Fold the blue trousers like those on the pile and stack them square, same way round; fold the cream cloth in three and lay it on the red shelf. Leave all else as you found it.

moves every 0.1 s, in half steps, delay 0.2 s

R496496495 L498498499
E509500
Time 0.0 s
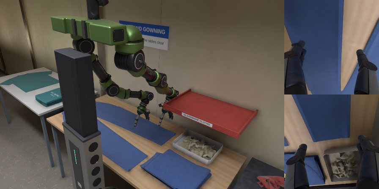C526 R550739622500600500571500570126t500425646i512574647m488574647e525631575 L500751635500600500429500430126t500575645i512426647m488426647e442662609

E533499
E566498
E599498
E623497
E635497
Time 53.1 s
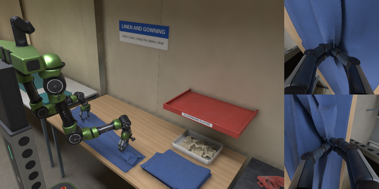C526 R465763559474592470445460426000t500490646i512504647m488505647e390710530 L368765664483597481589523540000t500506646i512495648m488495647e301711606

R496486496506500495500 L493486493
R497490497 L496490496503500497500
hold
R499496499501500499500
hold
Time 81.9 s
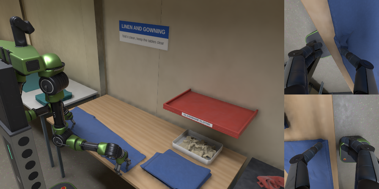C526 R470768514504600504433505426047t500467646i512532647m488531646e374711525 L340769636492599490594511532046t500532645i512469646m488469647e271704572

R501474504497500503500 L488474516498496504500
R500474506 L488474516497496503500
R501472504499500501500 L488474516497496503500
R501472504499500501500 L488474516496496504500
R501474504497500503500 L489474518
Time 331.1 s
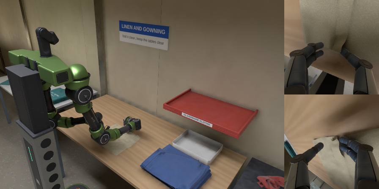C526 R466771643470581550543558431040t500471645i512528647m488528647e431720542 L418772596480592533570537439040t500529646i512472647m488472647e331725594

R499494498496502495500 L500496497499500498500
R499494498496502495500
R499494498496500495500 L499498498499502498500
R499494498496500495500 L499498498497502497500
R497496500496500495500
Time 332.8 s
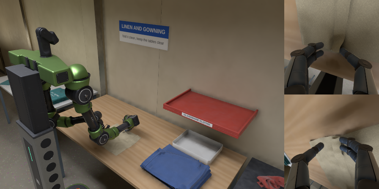C526 R465771642480590539547544423039t500471645i512528647m488528646e428721541 L419772596486595526571528436040t500529646i512472647m488472647e329725594

R487502501470500475500 L507500508481500485500
R489502502470500475500 L507500508478500484500
R490502501470500475500 L505500506478500484500
R491504502469498477500 L502502506477500483500
R491504502469496477500 L502502506476500481500
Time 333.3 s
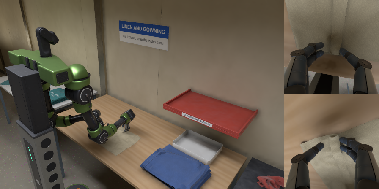C526 R463772642496598520552519417039t500471645i512528647m488528646e426720545 L421772598497599512574510433040t500529646i512472647m488472647e325725594

R491504502469494480500 L501504504476500481500
R493504501473496481500 L501504504477500483500
R494502500475496484500 L501504502480502486500
R494502500481498487500 L501504502485502489500
R497500500486498491500 L500502500491500492500
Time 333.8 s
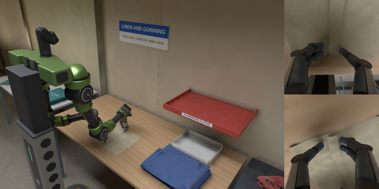C526 R462773642510599499556493417039t500471645i512528647m488528646e426718552 L422773599509599495573490433040t500529646i512472647m488472647e321725592

hold
L499500498
hold
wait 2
R497500500
hold
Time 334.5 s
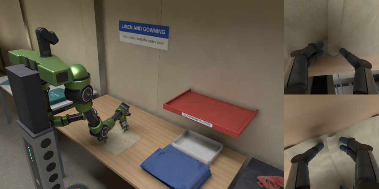C526 R462774642514599493556486418039t500471645i512528647m488528646e426717554 L422773599512599491573485433040t500529646i512472647m488472647e320724592

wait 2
R499500498
R502500496 L502500496
R503500495 L503500495
R506498492 L506500492498502501500
R509498489500498500500 L508500491
R511500488 L509500489
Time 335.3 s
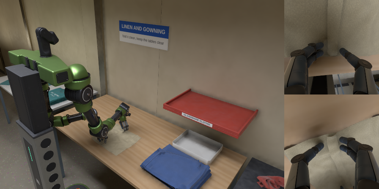C526 R462774642514599493556486418039t500471645i512528647m488528646e426717554 L423773598512599491573485433040t500529646i512472647m488472647e320724592

R511500488 L509500489
R509500489 L509498489
R509498489 L509498489499500498500
R509498489 L509498489
R511498488 L511498491
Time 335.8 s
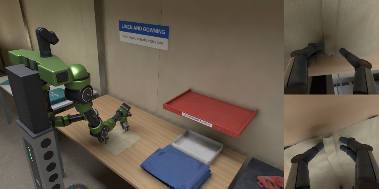C526 R464774640514599493557486419039t500471645i512528647m488528646e427718553 L425773596511599490572485433040t500529646i512472647m488472647e322725593

R511498488 L511498491
R511498488 L509500489
R509498489 L509500489
R509498489 L509500489
R509498489 L509498489
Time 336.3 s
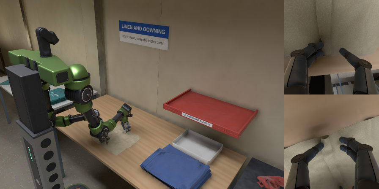C526 R467774638514599493557486419039t500471645i512528647m488528646e427718551 L427773594512599489572484433040t500529646i512472647m488472647e324725593

R512498489 L509498489
R512498489 L511498491
R509498489 L511498491
R508498491 L508498491
L505498493
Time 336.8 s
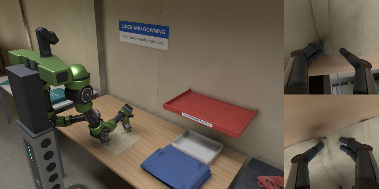C526 R469774636514599493557486419039t500471645i512528647m488528646e428718551 L429773593512599489572484433040t500529646i512472647m488472647e325725594

hold
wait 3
L499498498
R502496499 L499496498
R503494497 L500494497
R505492496497500500500 L502494496
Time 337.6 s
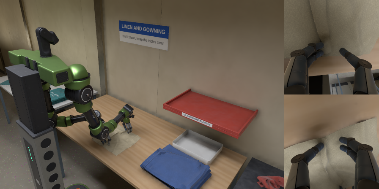C526 R470774635514599493557486419039t500471645i512528647m488528646e428718550 L430773592512599489572484433040t500529646i512472647m488472647e326725594

R505490493 L503492495
R505490493 L503490495502500499500
R506490492500500500500 L503490495
R506490492 L503490495
R506490492 L503490495
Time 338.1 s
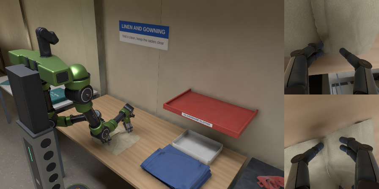C526 R471772634514599492557485419039t500471645i512528647m488528646e428718551 L431772591512599490572484433040t500529646i512472647m488472647e326725594

R506490492 L503490495
R505490493 L505490496
R505492493 L505492496
R503492495 L503494495
R503494495 L502494496
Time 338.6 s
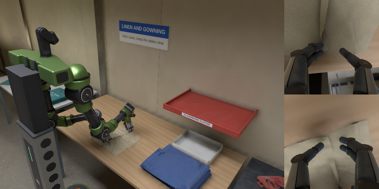C526 R473770633514599492557485419039t500471645i512528647m488528646e429718550 L432770590512599490572484433040t500529646i512472647m488472647e327725594

hold
hold
hold
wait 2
R498500501
R497500503501498502500 L497500500501500502500
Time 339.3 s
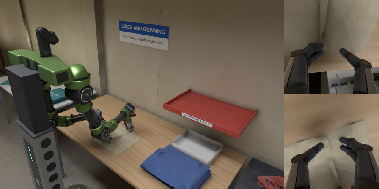C526 R473770632514599492557485419039t500471645i512528647m488528646e429718550 L432769590512599490572484433040t500529646i512472647m488472647e328725594

R497502505503496503500 L496502501503500503500
R495504507504494507500 L496502501504500505500
R495506507504492507500 L494504502504500505500
R492508507505490509500 L494504502505500506500
R495508507505490509500 L494506502505500506500
R495510507505490509500 L494506502507500508500
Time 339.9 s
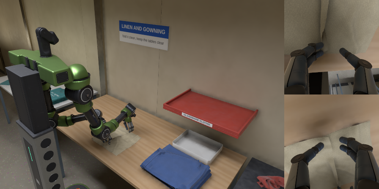C526 R473771634510599495561489421039t500471645i512528647m488528646e430718551 L432770590509599492573488433040t500529646i512472647m488472647e328725594

R497510505505492509500 L494506502507500508500
R498512504504492507500 L496508501508500509500
R500510503504492507500 L496508501508500509500
R498510501504494505500 L498508501507500508500
R498510501504494505500 L498506501505500506500
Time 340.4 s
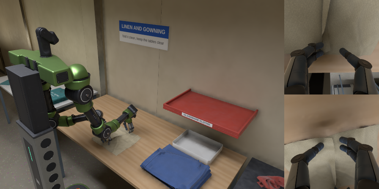C526 R472773635505600498566496425039t500471645i512528647m488528646e432717552 L431772591503600497573496432040t500529646i512472647m488472647e330725594

L497504500504500505500
R499504498
hold
R499500498 L499500498
hold
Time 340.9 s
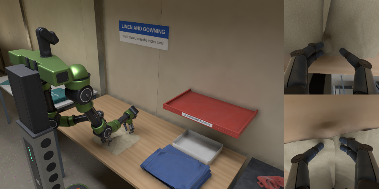C526 R472775635503600500568498427039t500471645i512528647m488528646e432717552 L430773591500600500573500432040t500529646i512472647m488472647e332725595

hold
R496498501t500504500i500495500m500496500 L496500501t500494500i500506500m500505500
R493500504 L494500502
R492500507t500504500i500495500m500496500 L493502504t500494500i500506500m500505500
R492500507t500504500i500495500m500496500 L494502505t500494500i500506500m500505500
R492498507t500504500i500495500m500496500 L494502505t500494500i500506500m500505500
R491498505t500504500i500495500m500496500 L495500504t500494500i500506500m500505500
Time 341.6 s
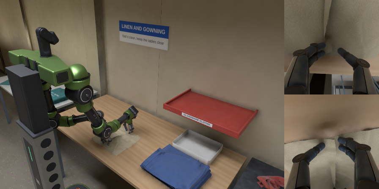C526 R471775636503600500568498427030t500476645i512523647m488524646e432717553 L430773592500600500573500432028t500523646i512478647m488477647e331725594

R493498504t500504500i500495500m500496500 L494500502t500494500i500506500m500505500
R494498505t500504500i500495500m500496500 L494498502t500494500i500506500m500505500
R494500505t500504501i500495500m500496501 L494498502t500494500i500506500m500505500
R494498505t500504501i500495500m500496501 L494498502t500494500i500506500m500505500
R493498504t500504500i500495500m500495500 L494500502t500494500i500506500m500505500
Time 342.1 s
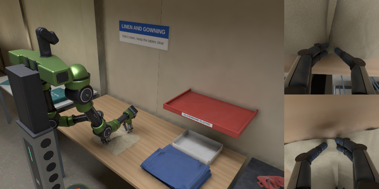C526 R470775638503600500568498427018t500482645i512516647m488518646e432716553 L429773593500600500573500432011t500513646i512487647m488485647e330725594

R493500504t500506500i500494500m500494500 L494500502t500494500i500506500m500505500
R494500505t500506500i500494500m500494500 L494500502t500494500i500506500m500505500
R495500504t500505500i500494500m500494500 Lt500494500i500507500m500505500
Rt500506500i500494500m500494500 Lm500505500
R497500500t500506499i500493499m500494499 Lt500497499i500505499m500506500
